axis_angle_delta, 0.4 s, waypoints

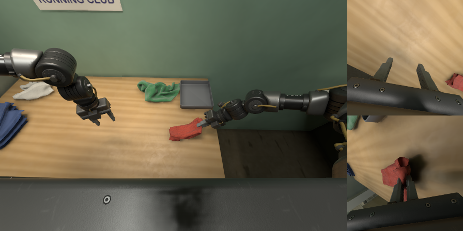R 448 -146 904, 2 64 -77, -2 -77 -64, 8. L 420 318 1008, 0 -1 -100, 35 -94 1, 59. Base. Head 0 57. Camera 120 0 1518, 54 0 -84, 0 -100 0

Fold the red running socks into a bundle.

right position: -0.1 -1.9 -1.8; rotation: 1.00 -0.04 0.02 2.9; gripper: 0.7
left position: 0.0 0.0 0.0
